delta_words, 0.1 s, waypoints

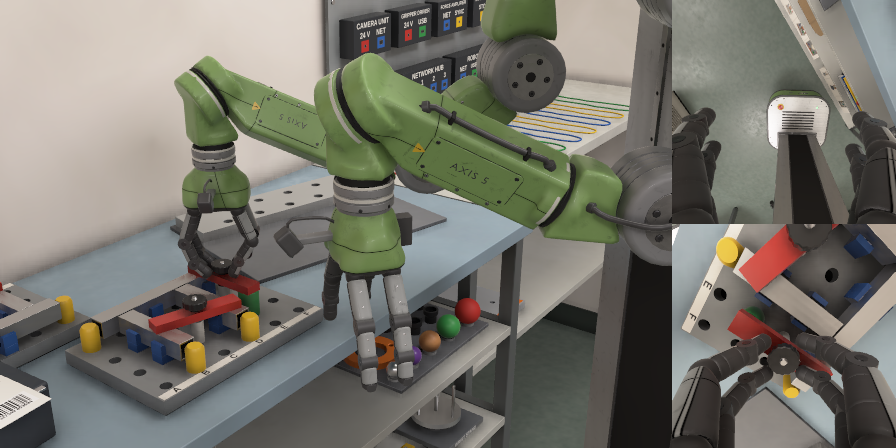R -174 518 1131, 0 100 0, -100 0 2, 23, tips 18 -19 147, 18 20 147, -18 19 147, -18 -20 147. L 22 452 793, 0 100 0, -26 0 96, 126, tips 18 74 147, 18 -74 147, -18 -74 147, -18 74 147. Base. Camera 606, -1 38 93, 100 2 0

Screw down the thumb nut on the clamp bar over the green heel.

R right 0 ccw 52t500499500i500500500m500500500r500500500 L right 0 tipaway 0 B500500500
